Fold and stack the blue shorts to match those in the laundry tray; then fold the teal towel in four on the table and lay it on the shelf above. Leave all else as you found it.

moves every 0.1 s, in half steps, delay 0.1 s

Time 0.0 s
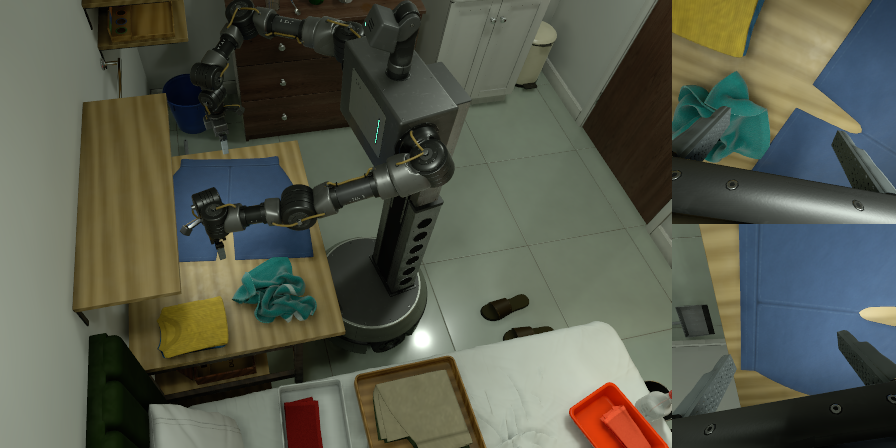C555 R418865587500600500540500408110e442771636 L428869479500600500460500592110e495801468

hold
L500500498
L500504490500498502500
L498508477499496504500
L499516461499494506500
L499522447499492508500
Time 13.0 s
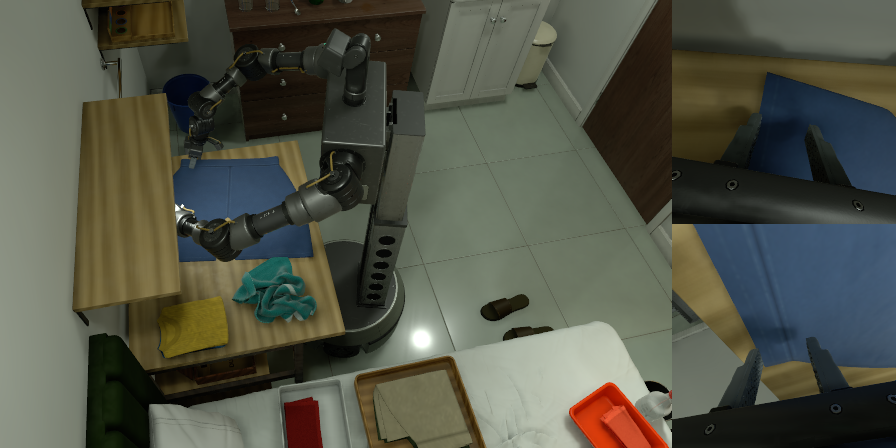C555 R379913601468595497508499400048e444817636 L361913496449586496494500600048e440828458

R482504499 L472502499
R494502499 L488500498499500504500
hold
L502500500
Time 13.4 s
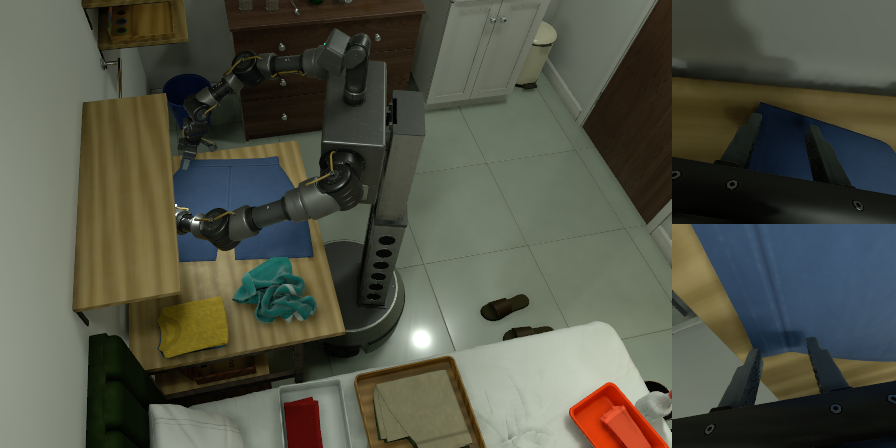C555 R374915601466594497509500400048e443818631 L354914495446584495491500600048e439829466

hold
hold
R500506502 L500506502
R502512502 L500512502
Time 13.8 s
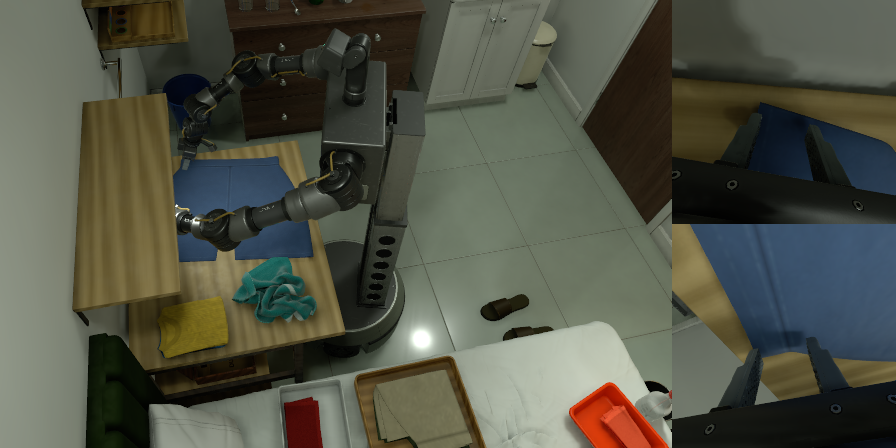C555 R374915601466594497509500400048e443818631 L354914495446584495491500600048e439829466

R502514500 L499516504502498500500
R500512500500498502500 L497514504
R500508500 L499508504
L500502502
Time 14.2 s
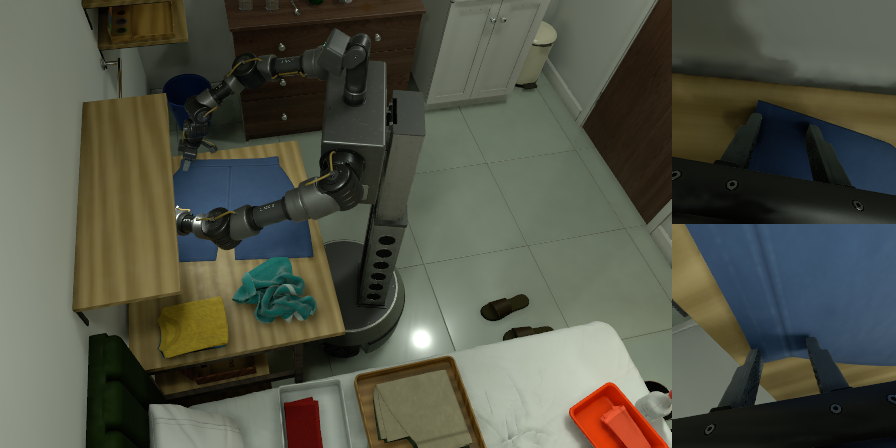C555 R374917601466594497509500400048e443820630 L353917496446584495490499600048e439830468

hold
hold
R500502500 L500502498
R500504500 L500504500
R502506498 L500506500
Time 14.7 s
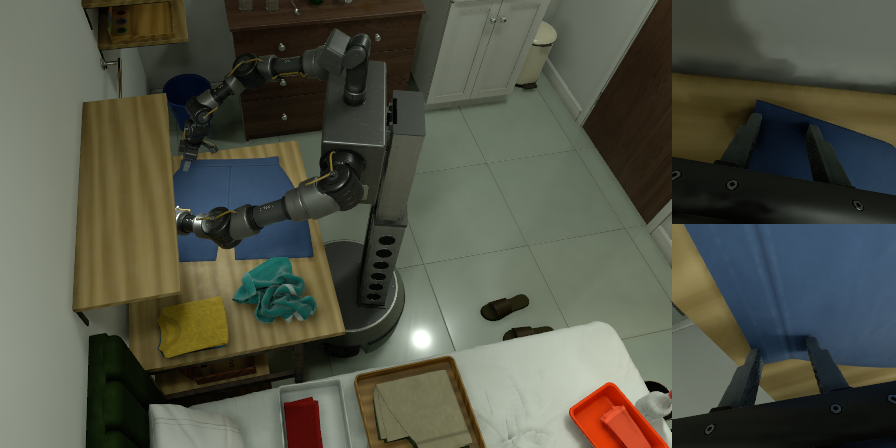C555 R374918601465594497509500400048e444820631 L353917496445584495491499600048e439831469

R502506498 L500506500
R502508500500500500497 L500506500500500500497
R500508500 L500506500
L500508500
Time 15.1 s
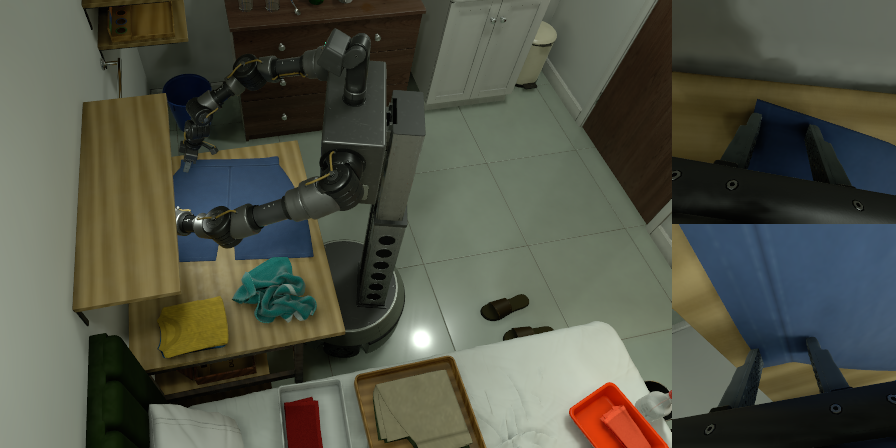C555 R374919601465594497509500400048e444821630 L353918496445584495490499600045e440831470

hold
R500508500
L500508500500500498500
hold
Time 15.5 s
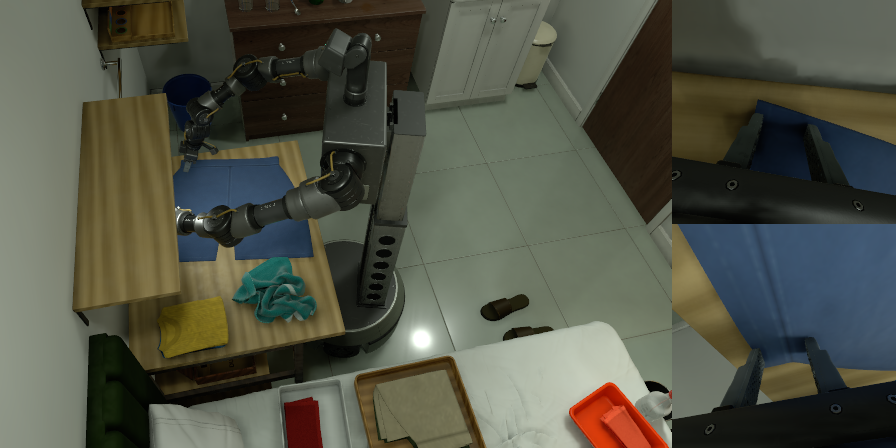C555 R374919601465594497509500400046e444821630 L353919496445583495490500600045e440831471

hold
R502508500500500498491 L500508500500500498492
R500508498 L499508504
R501508494498500498490 L499508506500500498490
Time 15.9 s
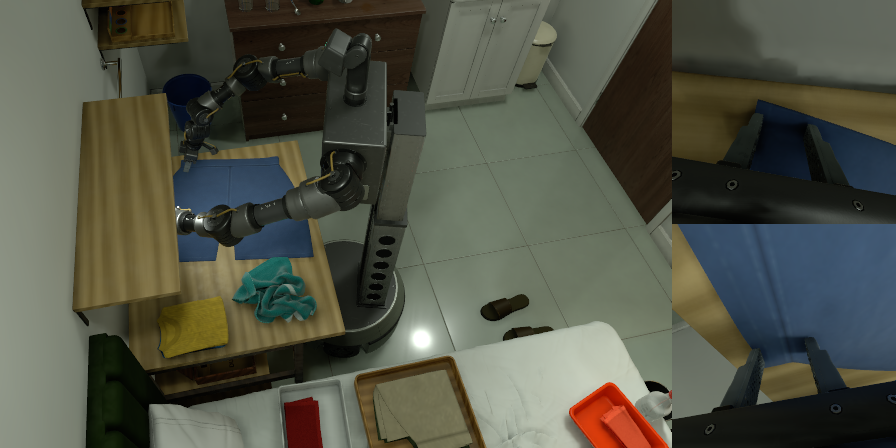C555 R374919601465594497509500400045e444821630 L353919496446584495490500600043e440831471

R501506492498500498490 L499508508500500500493
R501508494500500500490 L499508508500502500490
R501508494 L501508508
R501508492500500500490 L501508506502500498492
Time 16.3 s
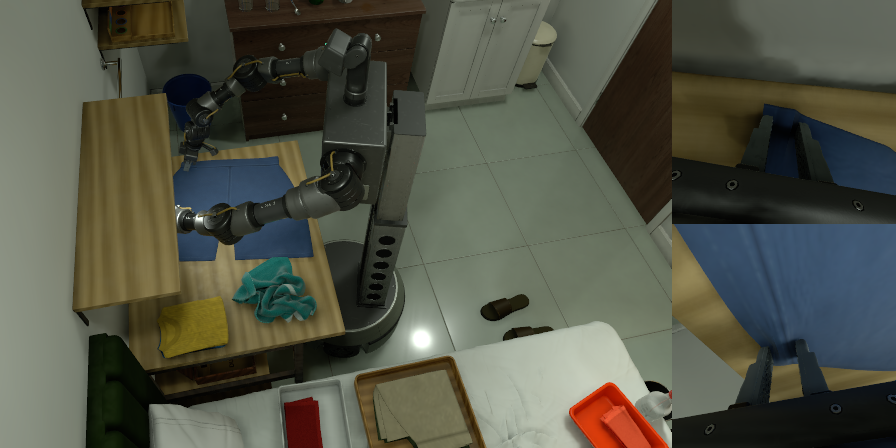C555 R374919600465594497509500400026e444822629 L353919497445583495491500600026e439831473

R500508490 L499508508
R501508494500500498495 L499508508500500498493
R501508492 L498508510
R501508494498500498495 L499508508500500498495
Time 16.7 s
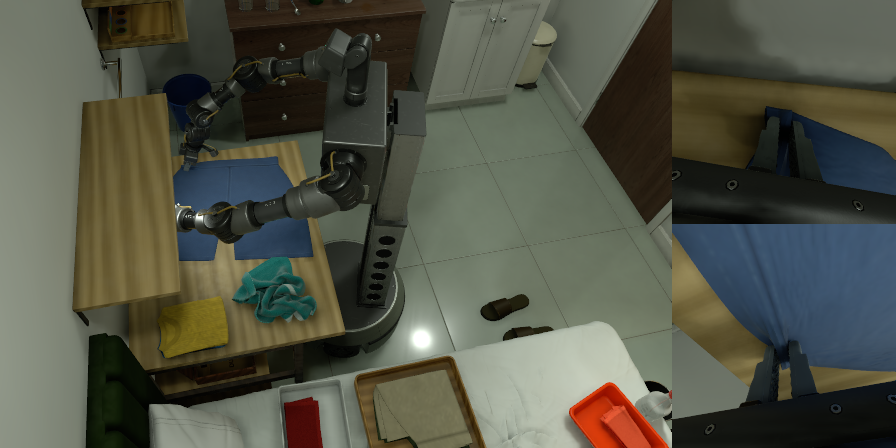C555 R375919598465594497509500400013e444822628 L353919499445584495491500600012e439831474

R499508492 L499508508
R499506492500500500495 L501508508500500500495
R502508490500500500495 L501508508500500500495
R502508490500500498495 L499508506
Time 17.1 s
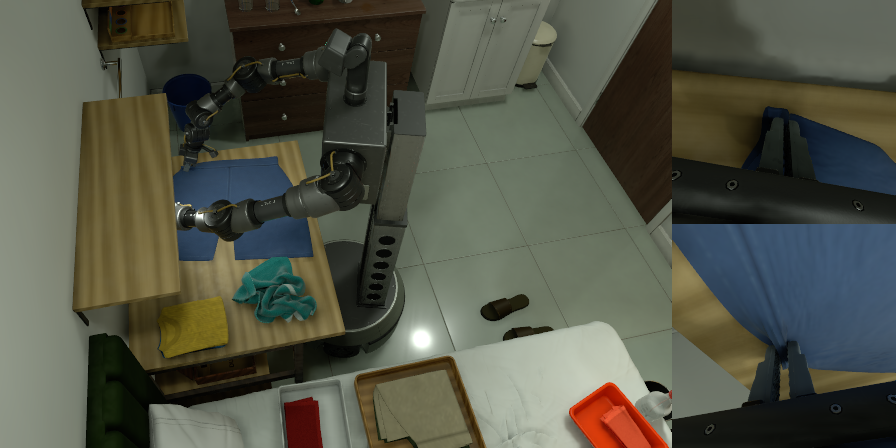C555 R375919597465594497509500400010e443822628 L353919500445583494490500600004e439832476

L499508506
hold
R498506498498498500500
hold
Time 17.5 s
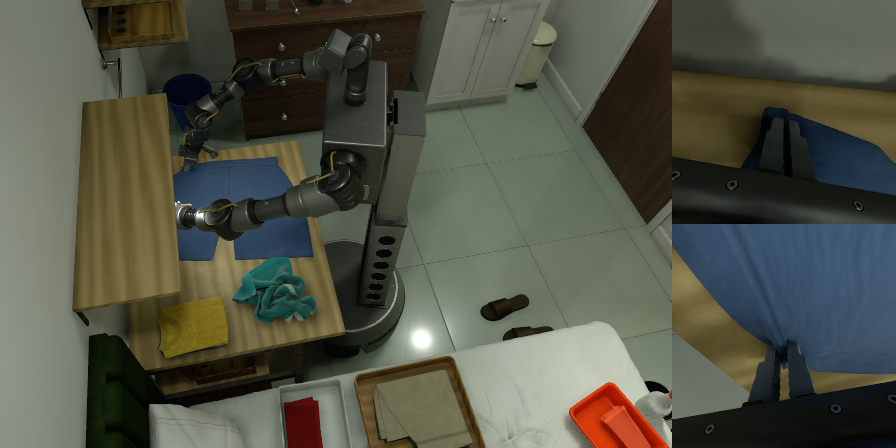C555 R375919596466594498509501400010e443822627 L353919501445583494490500600004e439832477

hold
hold
R505500497498496500500 L509496504502506498500
R509492496496490499500 L521484506502512498500
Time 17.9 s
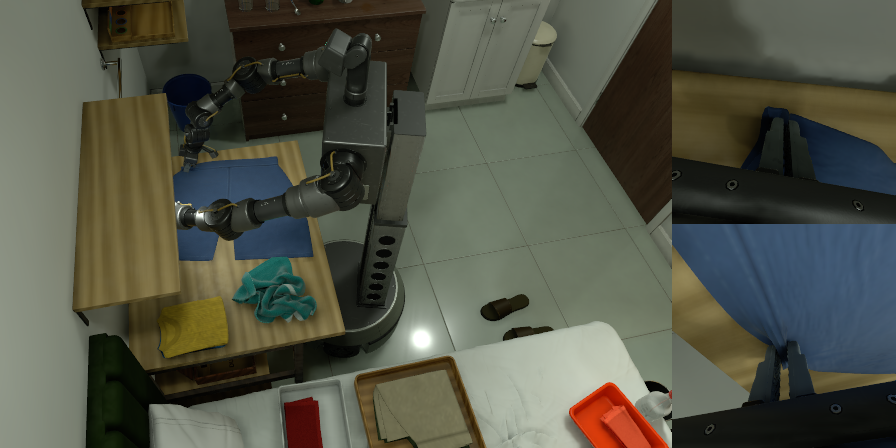C555 R375919596465594497509500400010e443822627 L353919501445584495491500600004e439832477

R517480497492482499500 L534466502504518499500
R523470498490478498500 L542452504504522501500
R526466501490474500500 L546446502506526501500
R526470503489470502500 L544450506506530501500
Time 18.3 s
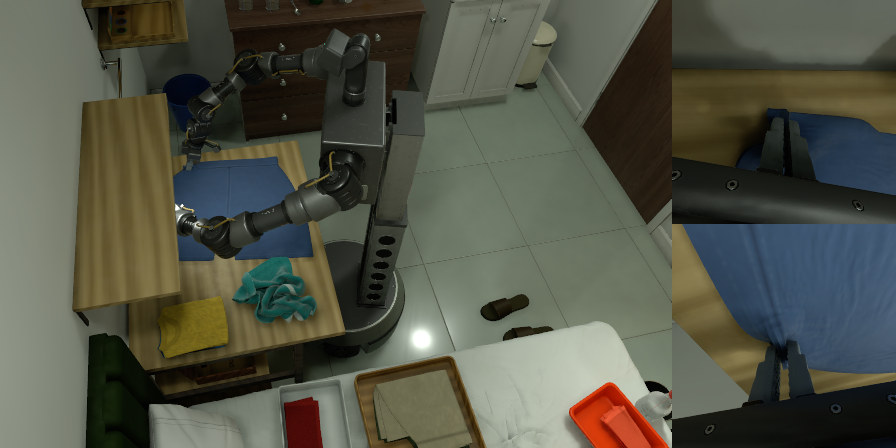C555 R379914596467593486524494403010e445818638 L361910502445584506506497600004e440828455

R524474504487468502500 L540454503506532501500
R522476504487466502500 L540456505504534501500e512468433
R522476502487466502500 L540456503504534501500e511466439
R524476502487468502500 L540456503506534501500
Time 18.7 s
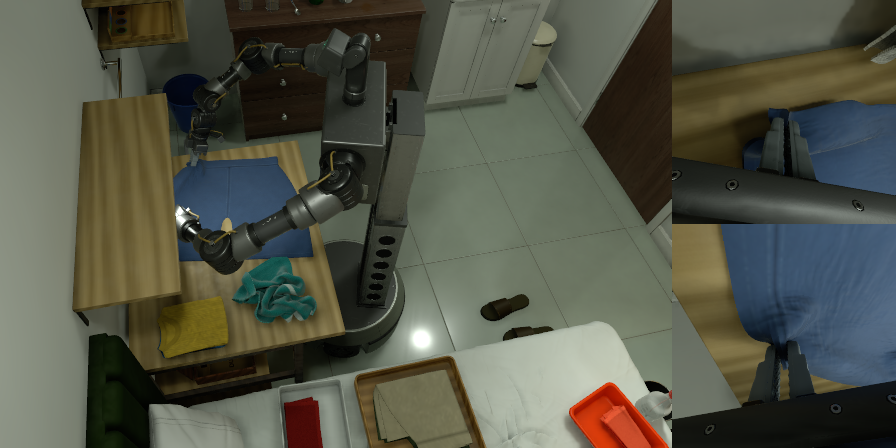C555 R383909596470591473544488411010e448815646 L368902503447583519526495596004e442824444

R524476502489468504500 L540458503504534503500
R524476502489468506500 L538456505503534505500
R524476504490466508500 L536456504503532507500
R524478504490466508500e515482531 L538456503503532507500
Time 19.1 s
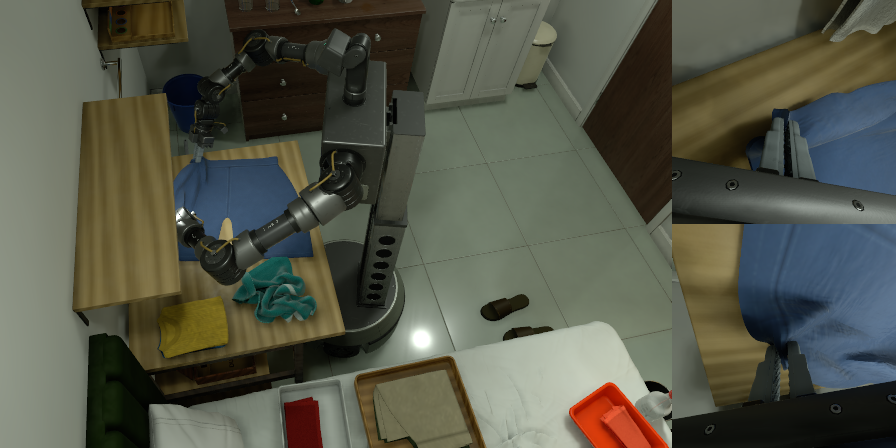C555 R388904596474588460563484424010e451813654 L376893503451581533548493587004e445819433

R524476502490468508500e509480526 L538456503503534507500
R524476502488468508500 L538456503503534507500
R524474502488468508500 L540456503505532507500
R524474504488468510500 L542456506505532507500
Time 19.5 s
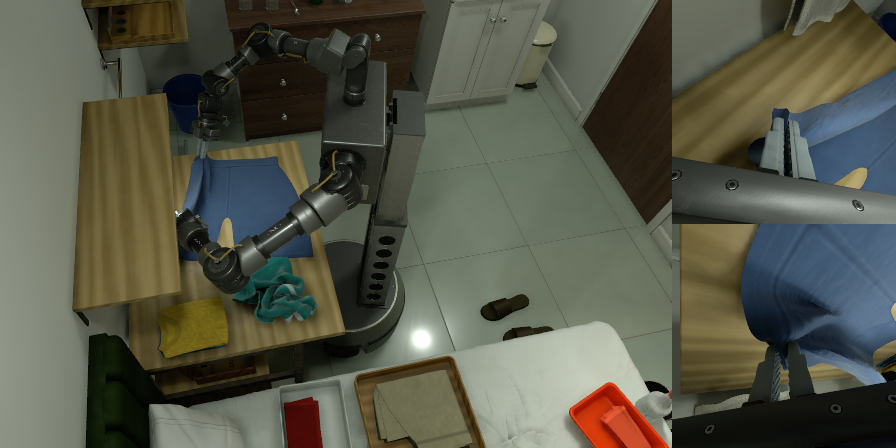C555 R393899597481582447582484445010e454809661 L385883504457577547569495572004e450813422

R524472502488470512500 L540454505504532509500
R524472502488470512500 L540452505504532511500
R526472503487470514500 L542450504506532511500e523474465
R526472505487470514500 L544452504506532511500e522474467
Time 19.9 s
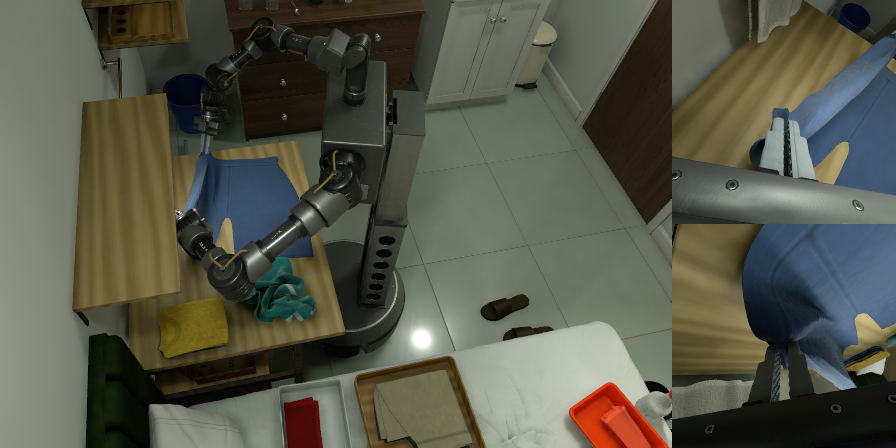C555 R398893598486576436593488465010e458807666 L394873505464573558584498554004e455809415

R528472505487470514500 L544454502506532511500e524480470
R530470503487472514500 L542442502507530516500e526476468
R509492497500502500500 L509494497500498502500e500500500 B500500500
R505498493507512497500 B500500501
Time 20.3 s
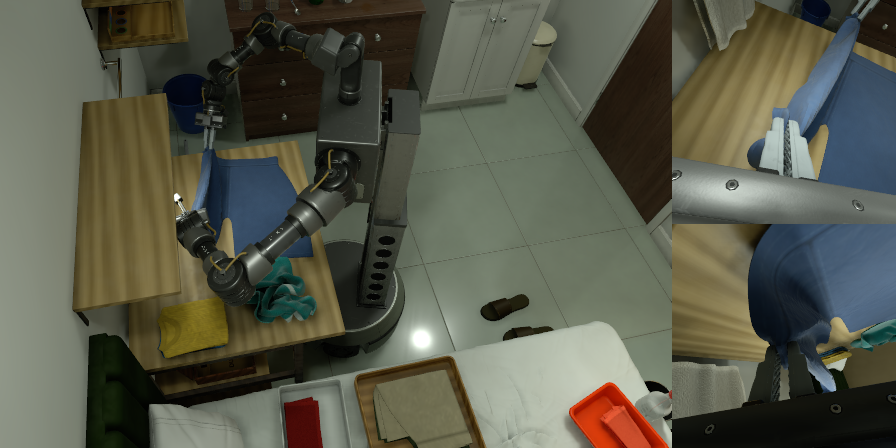C555 R401890600492570429598493481010e461805670 L401872507473571565592499539004e458807411

R508496489 L492496490500488500500 B500500501
R512494502 L487498496
hold
L497498506
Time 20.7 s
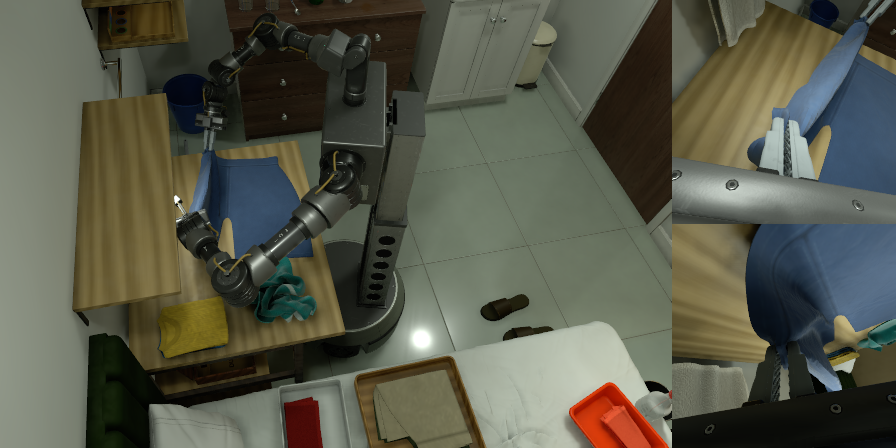C555 R401890598489573432597492476010e459805668 L401871505470571564590499544004e457808412

R501502504 L497500506
hold
L500500502
R500498500
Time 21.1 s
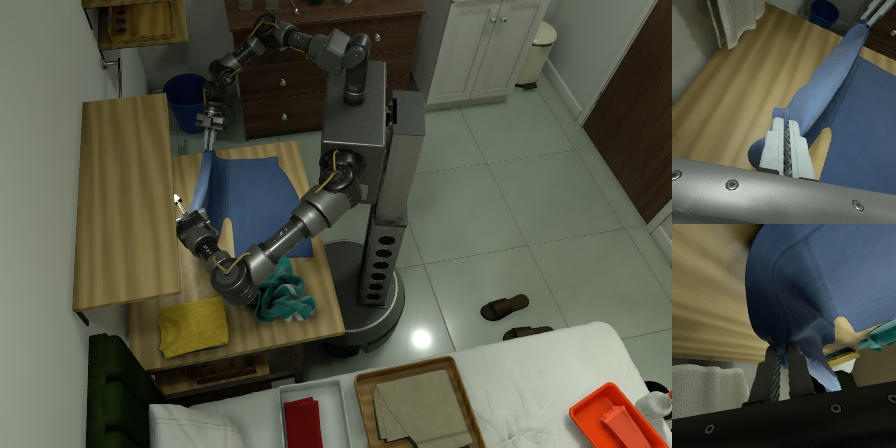C555 R401890599489572432597492475010e459806668 L400872506470571564590499544004e456808413

L500498498
R498498498
L501498496
hold
hold
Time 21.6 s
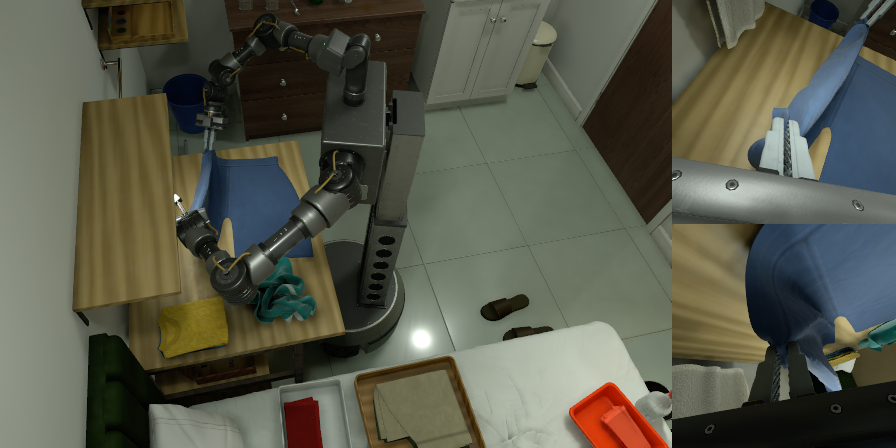C555 R401890598489573432597492475010e459806668 L400872506470571564590499544004e456808412

hold
hold
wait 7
R512494500500496500500 L514496501499500506500
R522490504500492502500 L532496502498502510500
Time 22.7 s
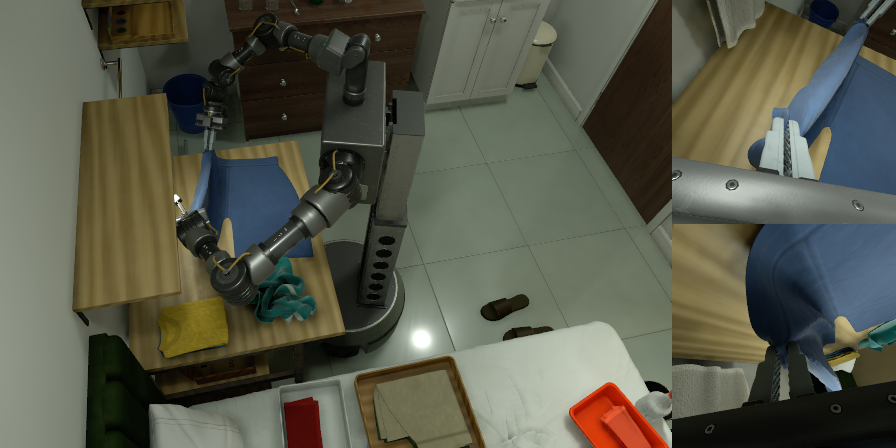C555 R401890598489572432597492476010e460805669 L401871506469571564590500544004e457808412

R533486506499488504500 L556498504497504516500
R541484509499486506500 L566494506496504520500
R543484510497482508500 L568490506498510520500
R541484509496478511500 L564484506498518520500
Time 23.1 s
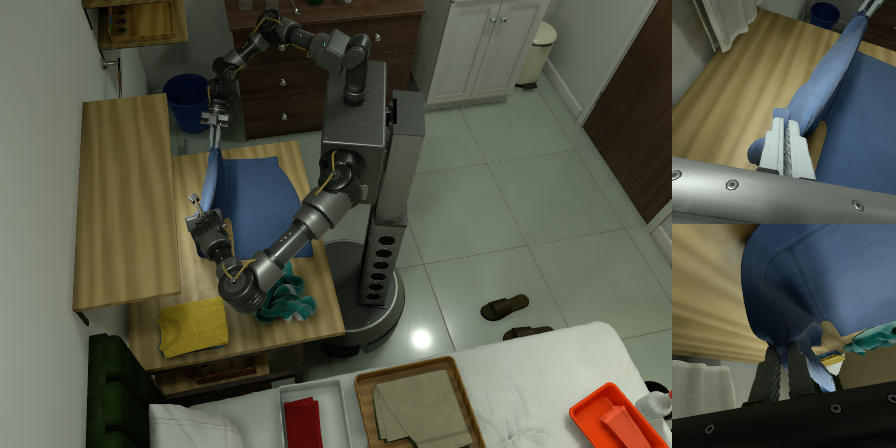C555 R408888600492572431599495484010e462804672 L411871507463568563590510541004e462810408

R537484507493474515500 L560474505499526518500
R534484504491472517500 L558466504499530518500
R533486506489472516500 L557462502499532516500
R533488506489470518500 L558466502497534516500
